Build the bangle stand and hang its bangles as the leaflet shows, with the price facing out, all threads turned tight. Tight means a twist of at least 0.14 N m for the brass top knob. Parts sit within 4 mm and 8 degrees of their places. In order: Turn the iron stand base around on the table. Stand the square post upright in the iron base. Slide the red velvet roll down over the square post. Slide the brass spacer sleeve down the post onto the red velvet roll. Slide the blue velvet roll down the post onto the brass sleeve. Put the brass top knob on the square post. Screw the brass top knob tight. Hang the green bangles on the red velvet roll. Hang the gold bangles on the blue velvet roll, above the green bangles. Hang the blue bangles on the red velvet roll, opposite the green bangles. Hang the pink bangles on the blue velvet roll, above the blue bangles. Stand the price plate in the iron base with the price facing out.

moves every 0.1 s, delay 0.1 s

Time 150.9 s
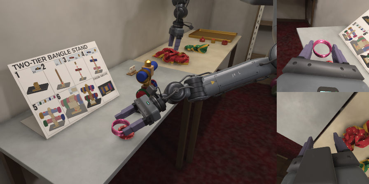C529 R559597579487599501469495595070e593486634 L491606391413539470461480590062e624551399

L530476534518509508500
L531479536518508508500
L531482538518509507500
L531484539518509505500e532490498
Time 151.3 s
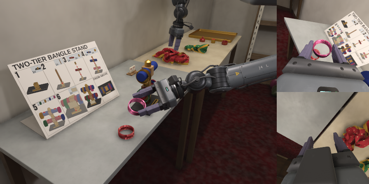C529 R559597579487599501469495595070e593486634 L504595407406534492476453585062e640545394

L531486540519509504500
L530488542519510504500
L528488543518510504500
L527490544518510502500
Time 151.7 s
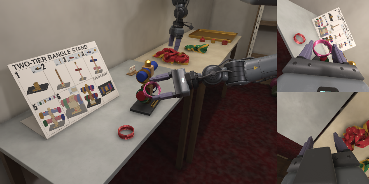C529 R559597579487599501469495595070e593486634 L518589425405527515491429570062e652541394

L526492545518511501500
L525492546518511501500
L523494547518511500500
L520496549518512499500
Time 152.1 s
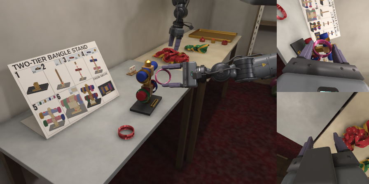C529 R559597579487599501469495595070e593486634 L530585445409518536501412548062e658539396

L515498550517512498500
L511499550517512497500
L503502549516512496500
L495505546515512496500
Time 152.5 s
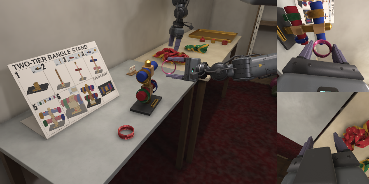C529 R559597579487599501469495595070e593486634 L536585468417509556504403522062e654545399

L484507537514512497500
L475508527511510497500
L473507515507507497500
L477505507504504498500
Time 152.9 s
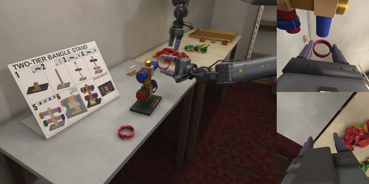C529 R559597579487599501469495595070e593486634 L528588483428500569502400502062e639553404

L485503502
L492502499
hold
hold
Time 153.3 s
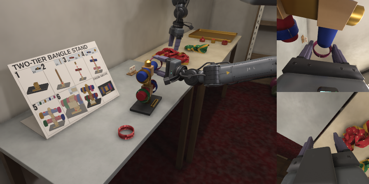C529 R559597579487599501469495595070e593486634 L522589484430500571500400500062e635555406

L500499500500500500500
hold
hold
hold
L499500498
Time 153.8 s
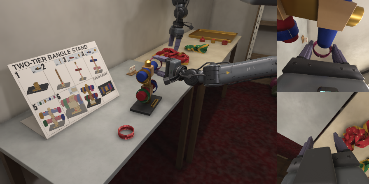C529 R559597579487599501469495595070e593486634 L522589484430500571500400500062e635555405

L498500496
L495500490
L493500484500501500500
L491500481
